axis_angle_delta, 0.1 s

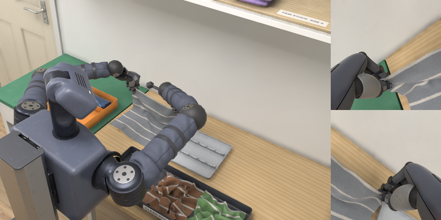R 688 31 112, 7 0 -100, 100 7 7, 0, tips 15 45 123, 22 52 126, 2 47 124, -12 47 121, -28 49 109. L 673 280 113, 8 1 -100, -99 -7 -8, 0, tips 16 -48 124, 22 -56 127, 4 -48 124, -12 -47 122, -28 -49 109. Camera -437 -707 1183, 64 45 -62, 61 -79 5

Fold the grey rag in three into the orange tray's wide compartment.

right position: 1.5 0.1 -1.5; rotation: 0.14 -0.93 -0.35 0.3; thumb: 0.5 2.9 -1.6; index: -0.3 -2.2 -1.0; middle: 0.2 -0.7 -0.4; ring: 0.0 0.0 0.0; little: 0.0 0.0 0.0
left position: 1.5 0.1 -1.5; rotation: 0.04 -1.00 0.00 0.5; gripper: 0.0; thumb: 0.4 -2.9 -1.6; index: -0.3 2.5 -1.1; middle: 0.1 0.7 -0.4; ring: 0.0 0.0 0.0; little: 0.0 0.0 0.0
